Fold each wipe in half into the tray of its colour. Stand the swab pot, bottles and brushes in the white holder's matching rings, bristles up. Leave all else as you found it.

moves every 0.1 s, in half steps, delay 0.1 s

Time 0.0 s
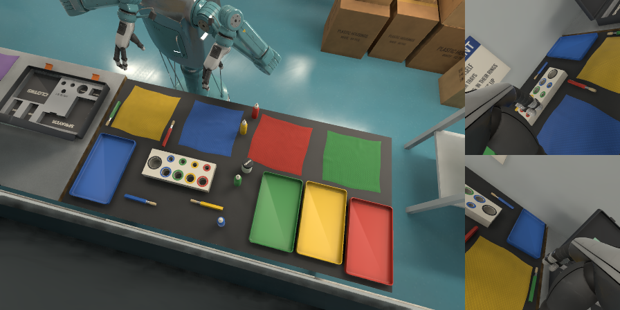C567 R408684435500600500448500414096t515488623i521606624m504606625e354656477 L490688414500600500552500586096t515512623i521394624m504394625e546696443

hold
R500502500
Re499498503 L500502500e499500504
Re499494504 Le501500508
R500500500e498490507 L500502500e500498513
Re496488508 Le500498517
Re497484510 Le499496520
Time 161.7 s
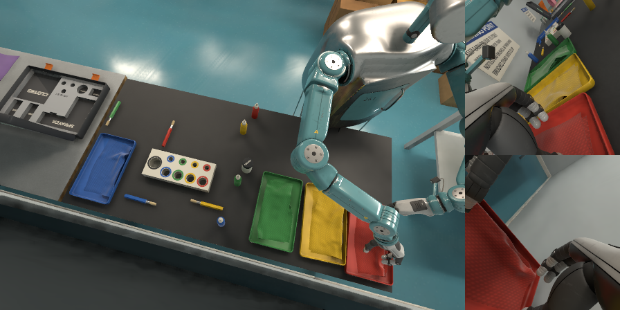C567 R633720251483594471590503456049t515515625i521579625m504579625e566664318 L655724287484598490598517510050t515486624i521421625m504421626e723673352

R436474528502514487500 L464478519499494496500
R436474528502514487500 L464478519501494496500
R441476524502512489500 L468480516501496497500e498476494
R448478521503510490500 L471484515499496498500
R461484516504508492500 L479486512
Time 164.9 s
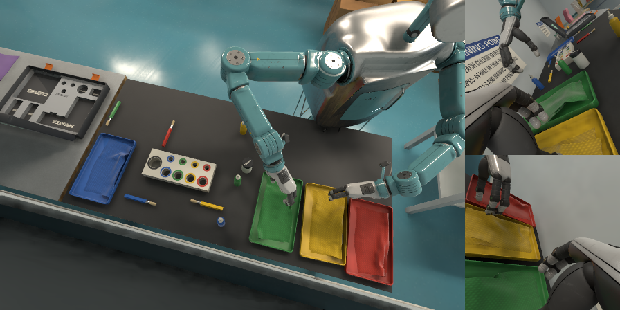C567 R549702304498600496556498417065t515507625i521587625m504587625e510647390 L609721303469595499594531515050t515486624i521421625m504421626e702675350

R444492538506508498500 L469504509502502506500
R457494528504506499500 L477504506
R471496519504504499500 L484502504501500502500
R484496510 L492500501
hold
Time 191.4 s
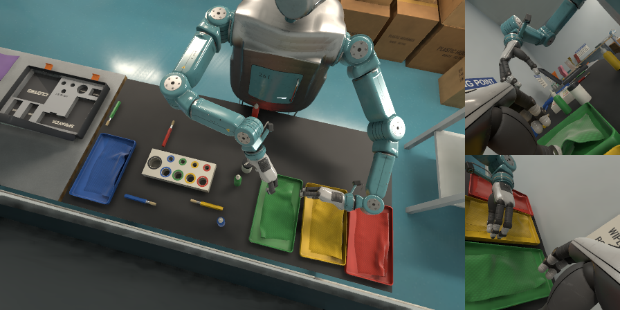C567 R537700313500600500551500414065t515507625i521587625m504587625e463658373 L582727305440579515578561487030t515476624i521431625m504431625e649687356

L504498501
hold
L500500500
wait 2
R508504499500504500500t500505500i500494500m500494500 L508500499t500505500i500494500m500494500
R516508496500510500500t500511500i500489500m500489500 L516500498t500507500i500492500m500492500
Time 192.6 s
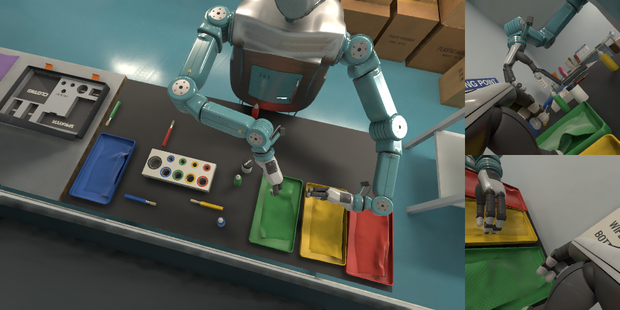C567 R544704311500600501537501407047t515517624i521578626m504580625e471660370 L590727304440579515578561487045t515483624i521423626m504423625e650686356

R550532492498534501500t500508499i500495499m500499499 L526502497
R550534492500534500500t500501500i500499500m500498500 L520500497
R550534492500532500500t500505500i500496500 L514500497
R546542492498526501500t500498500i500502500
R540552494498520501500t500498500e561516499
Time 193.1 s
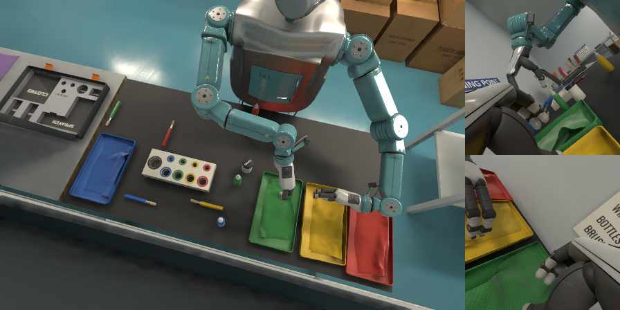C567 R557713309500600501507501400039t515520624i521574625m504576625e489665367 L597728303440579515578561487045t515483624i521423626m504423625e650685355

R534556494498516501500e556520503
R532558495500514500500
R526556497500512500500
R520552497498508501500
R512546498498506501500
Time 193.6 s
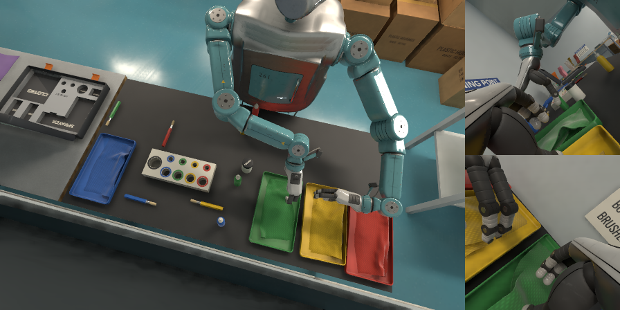C567 R566727308500600501491501400042t515518624i521575625m504575625e504671368 L597728303440579515578561487045t515483624i521423626m504423625e650685355

R506540498
R502534499e508526510
R500528500e506528511
R500522500
R500516500
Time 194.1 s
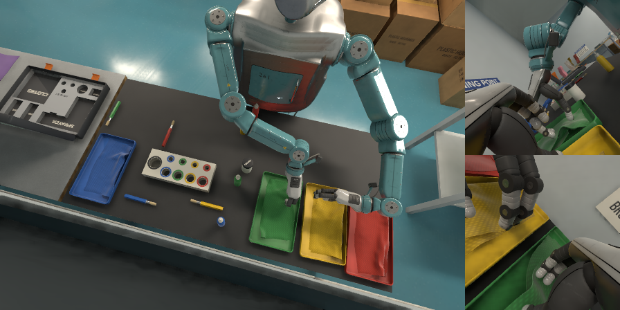C567 R568737308500600500489500401042t515518624i521575625m504575625e509677371 L597728303440579515578561487045t515483624i521423626m504423625e650686355

hold
hold
hold
R500500500t500505500i500496500m500495500
hold
Ri500496500m500495500
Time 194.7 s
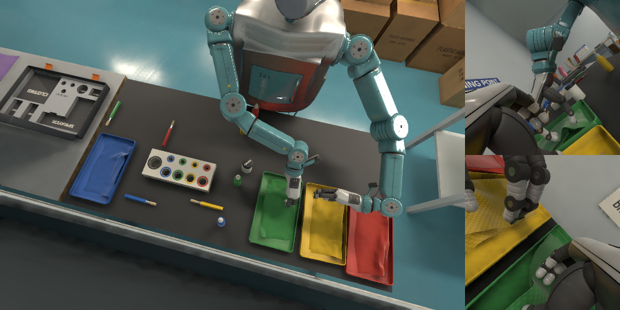C567 R568739308500600500489500401040t515519624i521574625m504574625e510679372 L597728303440579515578561487045t515483624i521423626m504423625e650686355

Rt500504500i500496500m500495500
Ri500496500m500495500
Rt500503500i500496500m500495500
Rt500504500i500496500m500495500
Rt500504500i500496500m500495500
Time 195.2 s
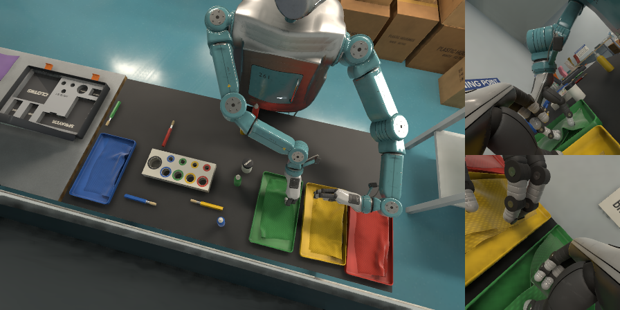C567 R568739307500600500489500401025t515526624i521567625m504565625e510679372 L597728303440579515578561487045t515483624i521423626m504423625e650686355

Rt500504500i500496500m500495500
Rt500504500i500496500m500495500
Rt500504500i500496500m500495500
Rt500504500i500496500m500495500
Rt500504500i500496500m500495500
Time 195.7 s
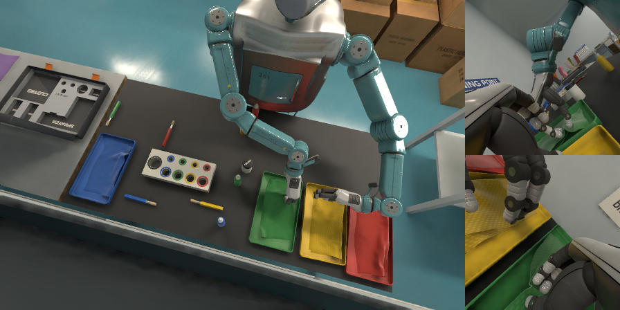C567 R568739307500600500489500401014t515531624i521562625m504558625e510679372 L597728303440579515578561487045t515483624i521423626m504423625e650686355

Rt500504500i500496500m500495500
Rt500504500i500496500m500495500
Rt500505500i500496500m500494500
Rt499505500i500495500m500494499
Rt499505500i500495500m500495499
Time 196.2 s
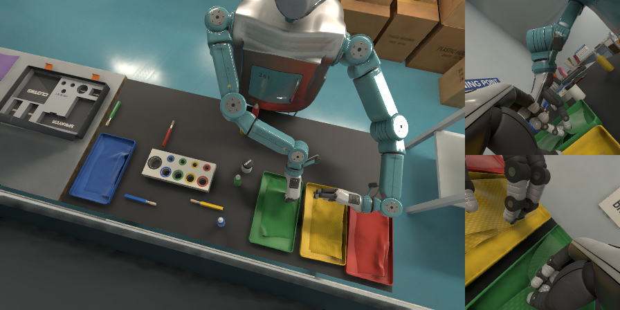C567 R568739307500600500489500401002t516536625i521556625m504551626e510679372 L597728303440579515578561487045t515483624i521423626m504423625e650686355

Rt500506500i500495500
Rt500508499i500495499
Rt500507499i500496499
Rt500511497i499494498m500495498
Rt501517494i499490496m500492496
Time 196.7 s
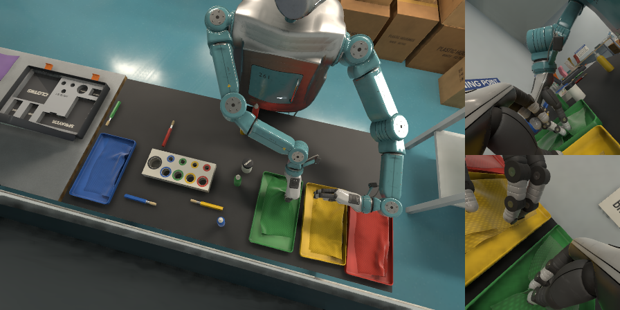C567 R568739308500600500489500401000t515538626i522552626m504550627e510679372 L597728303440579515578561487045t515483624i521423626m504423625e650686355

Rt501521492i498487495m501491496
hold
hold
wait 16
R498498501
R496494499
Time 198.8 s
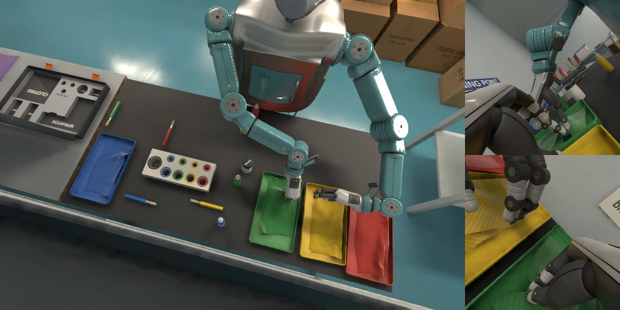C567 R568739308500600500489500401000t515538626i520550626m505549627e509679372 L597728303440579515578561487045t515483624i521423626m504423625e650686355

R493488498
R489484500
R487480498
R484476497
R482476498
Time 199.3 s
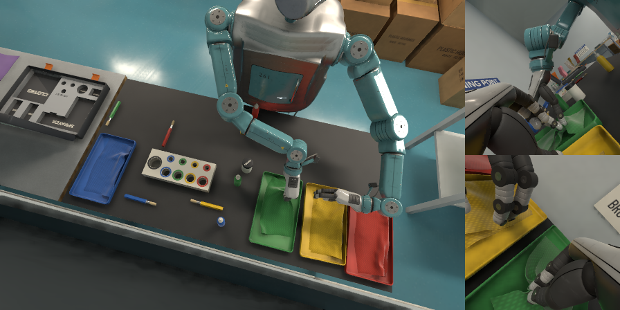C567 R566736307500600500489500401000t515538626i520550626m505549627e507678371 L597728303440579515578561487045t515483624i521423626m504423625e650686355

R480478499
R478480499
R476480498
R476480498
R476482498
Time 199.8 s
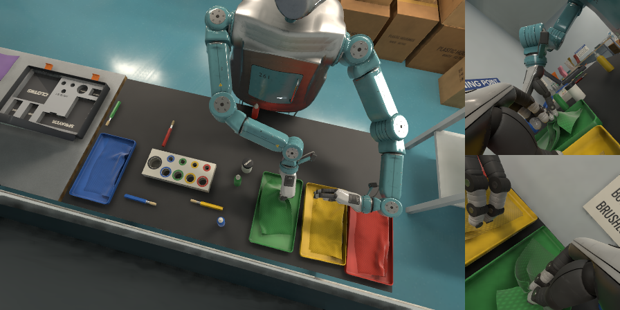C567 R560730307500600500489500401000t515538626i520550626m505549627e499675369 L597728303440579515578561487045t515483624i521423626m504423625e650686355

R474484499
R474486499e471488498
R472488500
R472490500
R474492499
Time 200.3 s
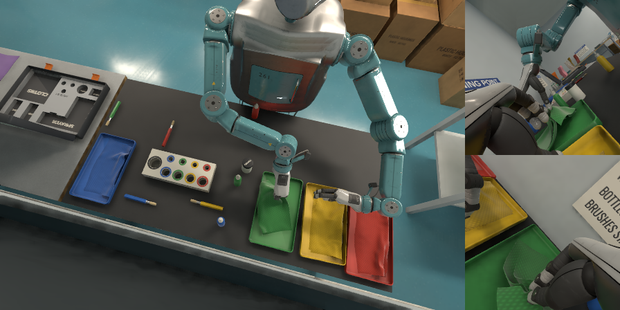C567 R554726307500600500489500401000t515538626i520550626m505549627e493673369 L597728303440579515578561487045t515483624i521423626m504423625e650686355

R480494499
R485496499
R489496500
hold
hold
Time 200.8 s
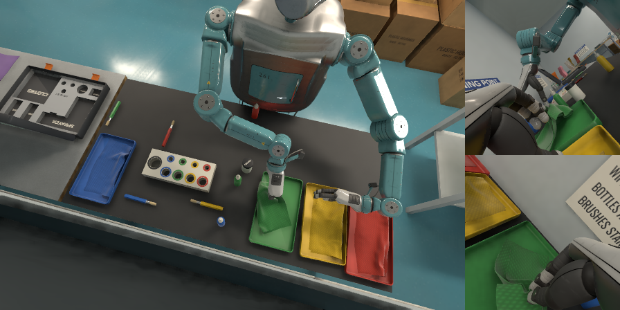C567 R548725306500600500489500401000t515538626i520550626m505549627e488673369 L597728303440579515578561487045t515483624i521423626m504423625e650686355

R500500500
hold
hold
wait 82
L494502496499500498500t500497500i500503500m500503500
L486502492501498496500t500491500i500509500m500508500
